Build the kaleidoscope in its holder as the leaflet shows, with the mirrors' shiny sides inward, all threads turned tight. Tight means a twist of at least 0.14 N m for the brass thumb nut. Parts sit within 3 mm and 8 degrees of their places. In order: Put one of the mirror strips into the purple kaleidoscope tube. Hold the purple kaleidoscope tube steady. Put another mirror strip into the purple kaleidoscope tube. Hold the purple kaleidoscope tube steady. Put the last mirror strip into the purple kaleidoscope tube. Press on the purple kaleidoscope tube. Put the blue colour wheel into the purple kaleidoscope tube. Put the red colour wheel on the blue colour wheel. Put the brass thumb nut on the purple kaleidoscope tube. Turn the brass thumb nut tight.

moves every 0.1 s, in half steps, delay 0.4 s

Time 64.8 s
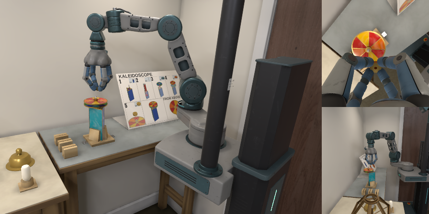C519 R436566503500600499568499427019t500482656i519500656m500519656r482500656e509501501

R502522501
R500508500502500501500
hold
hold
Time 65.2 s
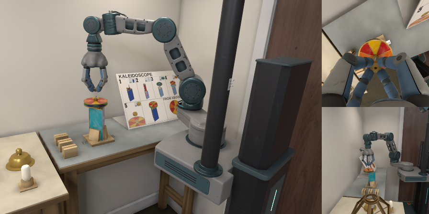C519 R433569508500600500583499444019t500482656i519500656m500519656r482500656e504504503

R500506500
R500512500
R500516500
R500514500
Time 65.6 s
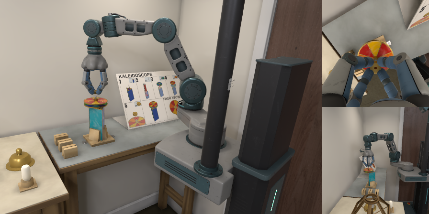C519 R433572508500600500583500444019t500482656i519500656m500519656r482500656e504504503

R500512500
R500508500
R500506500
R500502500
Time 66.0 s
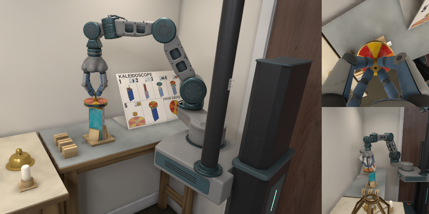C519 R432575508500600500583500444019t500482656i519500656m500519656r482500656e504504503

hold
hold
R500498500500550500500
R502498501500598500500
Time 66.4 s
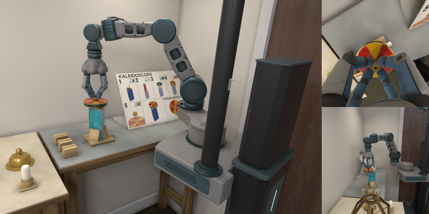C519 R433577508500600500583500444019t500482656i519500656m500519656r482500656e504504503

R502500501500618500500
R502498501500620500500
R502498501500620500500
R503500500500620500500
R503500500500620500500i481501490r519501490e502500501
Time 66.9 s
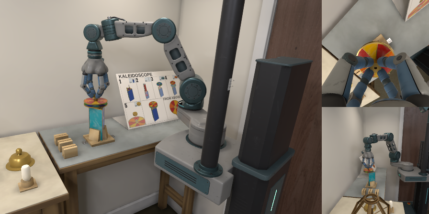C519 R433577508500600500559500419019t500482656i519500656m500519656r482500656e504504503

R503498500500620500500
R501498498500620500500i481501490r519501490
R500500497500620500500i481501490r519501490
R501500498498620499500i481501490r519501490
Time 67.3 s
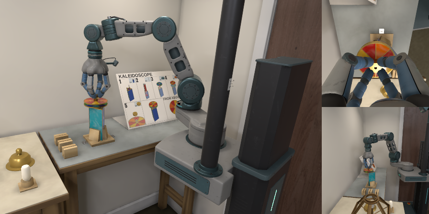C519 R433577508500600500474500403019t500482656i519500656m500519656r482500657e504503502

R501500498497620500500i481501490r519501490
R501500498500620500500i481501490r519501490
R502498497500618500500i481501490r519501490
R500500497500618500500i481501490r519501490e500500500
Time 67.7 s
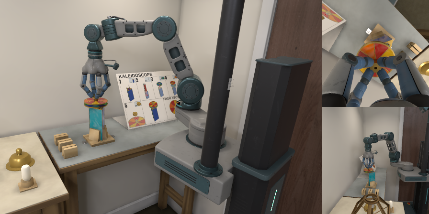C519 R433577508500600501409500459019t500482656i519500656m500519656r482500657e504502502

R500500500500620500500i481501490r519501490
R500500500500620500500i481501490r519501490
R500500497499620502500i481502490r519502490
R498500499499620502500i481502490r519502490
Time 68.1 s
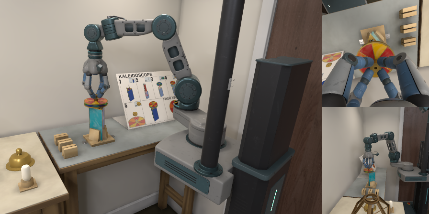C519 R433577508500600500410500545019t500482656i519500656m500519656r482500657e504501501

R500500500500620500500i481502490r519502490
R498500499500620500500i481502490r519502490
R498500499500620500500i481502490r519502490
R499500502500620500500i481502490r519502490
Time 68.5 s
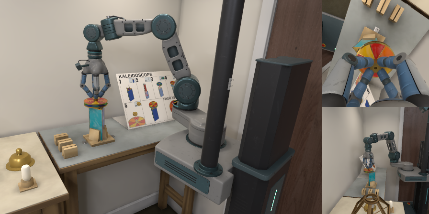C519 R433577508500600500478500598019t500482656i519500656m500519656r482500657e504501501

R499500502500616500500i481502490r519502490e500500500
R499500502500596500500i481502490r519502490
R500500500500572500500i481502490r519502490
R498500499500540500500i481502490r519502490
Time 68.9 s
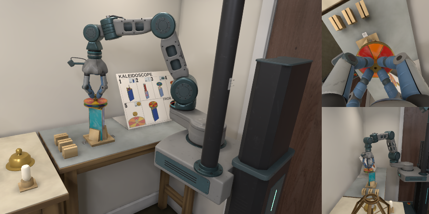C519 R433577508500600500552500585019t500482656i519500656m500519656r482500657e503500499

R498498499i481502490r519502490
Ri481502490r519502490
Ri481502490r519502490
Ri481502490r519502490
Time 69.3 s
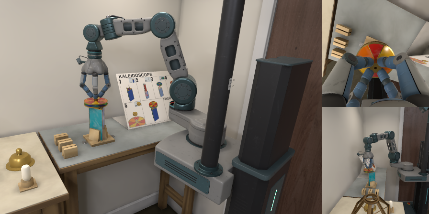C519 R433577508501600500598499519019t500482656i519500656m500519656r482500657e503499499

Ri481502490r519502490
R500500500500498500500t500506497i490501495m500490495r510501495
R500500500500492500500t500499500i500500501m500501500r499500500
R500500500499464502500t500498500i502500500m500502500r498500500
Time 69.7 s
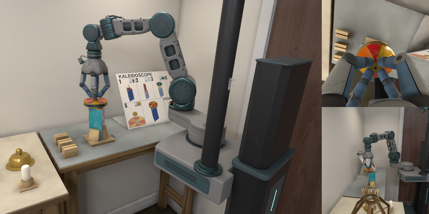C519 R432577508501600500599499514019t500482656i519500656m500519656r482500657e503499499

R501500498499422502500t500496500i504500500m500504500r496500500
R501500498500392500500t500494500i506500499m500506500r494500500
R501500498500382500500t500493501i506500500m500507501r494500501
R501500498500380500500i505500500
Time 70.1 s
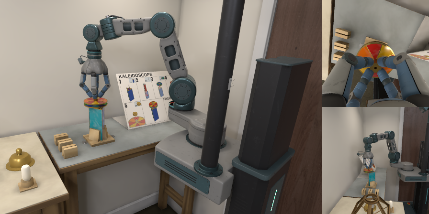C519 R432577508501600500599499516020t500481656i520500657m500520656r481500657e503499499

R503500500500380500500i502500501m500502501
R502500501500380500500r498500500
R502500501500380500500m500499500
R502500501500380500500
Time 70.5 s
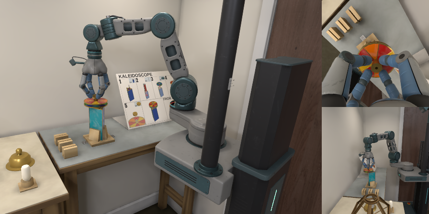C519 R433577508500600500565500576032t500475657i525500657m500526657r475500657e503500499

R500500500500380500500e504508508
R500500500500380500500
R502500501500380500500
R502500501500380500500
